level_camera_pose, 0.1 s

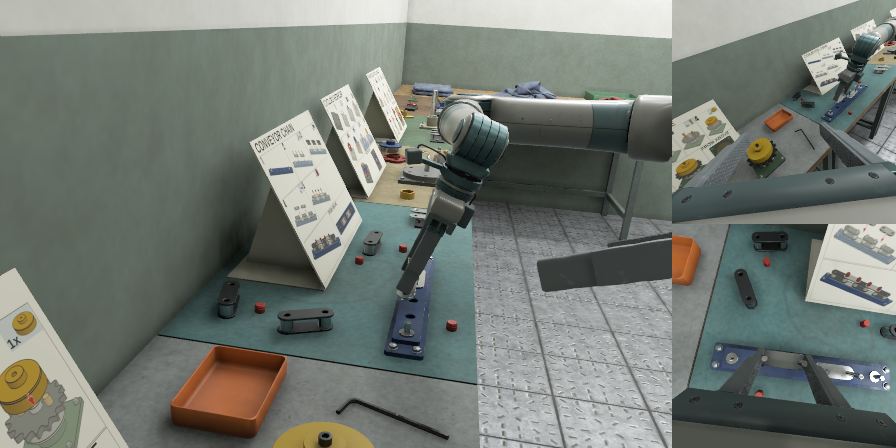R 147 417 966, -34 94 8, 20 -1 98, 72. L 224 183 470, -67 44 60, 71 12 69, 128. Base. Camera 488, 2 32 95, 100 -6 0
R537604491466594508520499598072 L556546367433544560571512569128 B500500500

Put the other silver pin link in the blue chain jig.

R539607488467594508520499598062 L556546368433544560571512569128
